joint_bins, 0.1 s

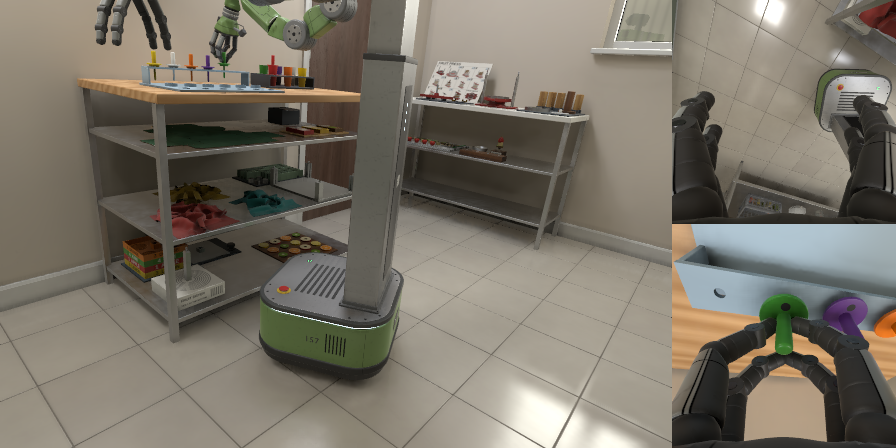R joints 7 12 30 83 128 134 46, 606 -275 973, 33 -8 -94, 24 97 0, 9, tips 18 -12 146, 18 13 146, -18 6 144, -18 -5 144. L joints 51 -22 90 48 113 156 153, 333 505 987, 0 0 -100, 0 -100 0, 126, tips 18 74 147, 18 -74 147, -18 -74 147, -18 74 147. Torso joints 740. Base. Camera -342 1299 962, 25 -91 -34, -95 -29 7

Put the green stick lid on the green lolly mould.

129 129 135 125 121 138 120 0 128 128 128 128 128 128 128 128 128 128 128 128 128 128 128 128 128 128 128 255 128 128 128 128 128 128 128 128 128 128 128 128 128 128 128 128
